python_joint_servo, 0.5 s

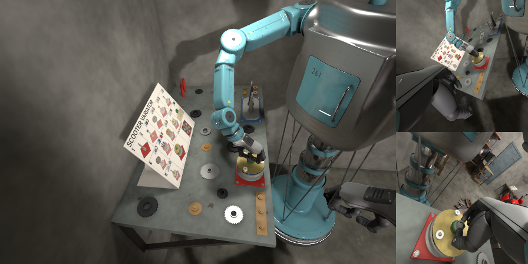R joints 88 7 -124 70 -35 50 84, 392 11 100, -1 0 -100, -63 78 0, 9, tips 17 28 107, 18 60 109, 7 43 74. L joints 42 87 -40 113 113 -63 -47, 373 350 283, 0 0 -100, -42 91 0, 14, tips 17 -27 106, 17 -68 108, 6 -44 74. Torso joints 429. Base. Camera 692 438 757, -18 -71 -69, -93 35 -12
right.servo_j([1.536, 0.118, -2.168, 1.222, -0.618, 0.877, 1.471])
right.gripper.move(0.009)
right.move_thumb(0.017, 0.028, 0.107)
right.move_index(0.018, 0.060, 0.109)
right.move_middle(0.007, 0.043, 0.074)
left.servo_j([0.732, 1.517, -0.692, 1.966, 1.980, -1.100, -0.814])
left.gripper.move(0.014)
left.move_thumb(0.017, -0.027, 0.106)
left.move_index(0.017, -0.068, 0.108)
left.move_middle(0.006, -0.044, 0.074)
torso.move(0.429)
base.move(0.000, 0.000, 0.000)

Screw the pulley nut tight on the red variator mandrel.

right.servo_j([1.782, 0.116, -2.515, 1.684, -0.494, -0.013, 2.208])
right.gripper.move(0.000)
right.move_thumb(0.018, 0.038, 0.103)
right.move_index(0.020, 0.053, 0.104)
right.move_middle(0.007, 0.044, 0.069)
left.servo_j([0.732, 1.520, -0.692, 1.965, 1.983, -1.099, -0.818])
left.gripper.move(0.015)
left.move_thumb(0.017, -0.026, 0.107)
left.move_index(0.017, -0.068, 0.107)
